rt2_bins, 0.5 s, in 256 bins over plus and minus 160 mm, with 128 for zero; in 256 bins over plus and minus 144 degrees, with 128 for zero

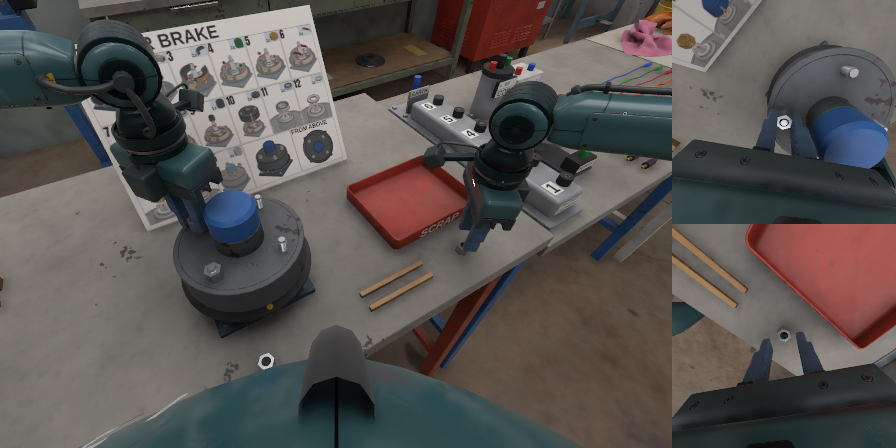R 447 -215 46, -1 -1 -100, 99 -10 -1, 34. L 412 197 116, -1 0 -100, -41 -91 1, 18. Base. Camera 108 0 451, 66 0 -75, 0 -100 0

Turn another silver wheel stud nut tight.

0 128 128 128 128 128 128 176 128 128 128 128 128 75 224 128 128 128
